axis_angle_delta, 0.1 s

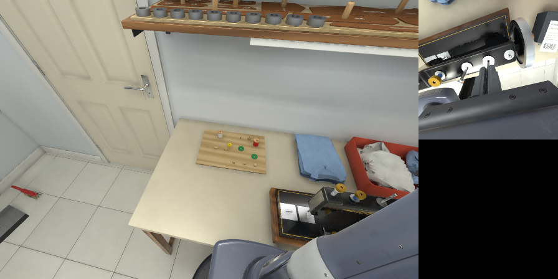R 332 -361 299, 0 -1 -100, 3 -100 1, 5. Base. Camera 18 168 766, 65 13 -74, 20 -98 0

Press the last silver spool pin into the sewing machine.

position: 0.0 0.0 -0.2; rotation: 0.70 0.18 0.69 0.4; gripper: 0.0
base: 0.0 0.0 0.0
